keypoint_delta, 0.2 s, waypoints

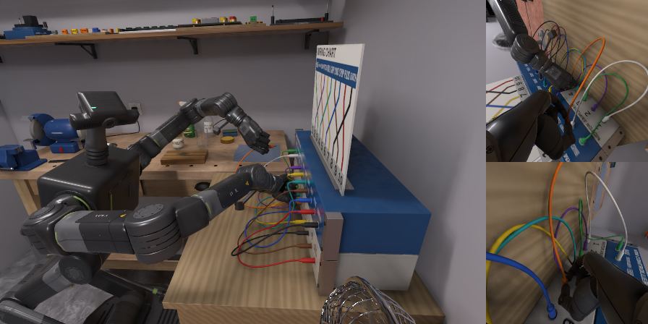R 160 475 714, 80 59 -13, 4 16 99, 1, tips 19 36 106, 18 57 108, 6 45 63, -10 43 56, -22 42 51. L 81 337 876, 79 56 26, -9 -31 95, 1, tips 18 -35 106, 19 -57 108, 7 -46 62, -10 -43 56, -22 -42 51. Base. Camera 513, -2 41 91, 100 4 0

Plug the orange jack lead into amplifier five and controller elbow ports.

R505501498499499492500500501t502521486i504480486m500499501r500500500l501500499 L500500500500503496499500505t501494497i502507496m500501501r500500500l500500500 B500500500
